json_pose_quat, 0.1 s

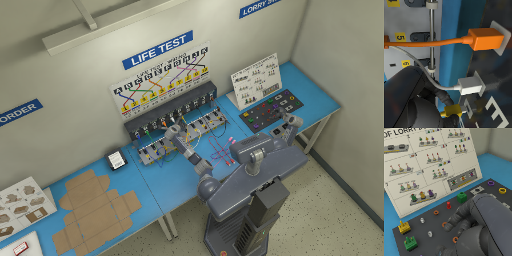R 395 -511 175, 50 41 -76, 64 -77 0, 12, tips 15 28 124, 15 66 125, 7 43 74, -10 40 66, -21 39 60. L 724 16 171, 65 -76 -3, 4 0 100, 4, tips 15 -33 124, 16 -59 126, 6 -45 63, -10 -43 56, -22 -42 51. Base. Camera -351 506 1855, 48 -25 -84, -53 -85 -5
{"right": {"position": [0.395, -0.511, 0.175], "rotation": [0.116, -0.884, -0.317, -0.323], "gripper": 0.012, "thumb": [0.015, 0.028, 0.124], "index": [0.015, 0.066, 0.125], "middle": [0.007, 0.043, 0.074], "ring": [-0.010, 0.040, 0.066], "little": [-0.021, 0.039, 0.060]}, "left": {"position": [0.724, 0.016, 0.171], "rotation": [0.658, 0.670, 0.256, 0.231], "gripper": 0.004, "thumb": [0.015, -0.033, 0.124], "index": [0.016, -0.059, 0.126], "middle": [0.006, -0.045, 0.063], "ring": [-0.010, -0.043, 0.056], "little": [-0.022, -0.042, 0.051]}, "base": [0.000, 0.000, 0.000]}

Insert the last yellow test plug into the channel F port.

{"right": {"gripper": 0.011, "thumb": [0.014, 0.029, 0.124], "middle": [0.006, 0.043, 0.074]}, "left": {"position": [0.725, 0.016, 0.171], "rotation": [0.658, 0.671, 0.254, 0.229], "gripper": 0.000, "thumb": [0.017, -0.049, 0.119], "index": [0.018, -0.043, 0.120], "ring": [-0.011, -0.042, 0.056], "little": [-0.022, -0.042, 0.050]}}
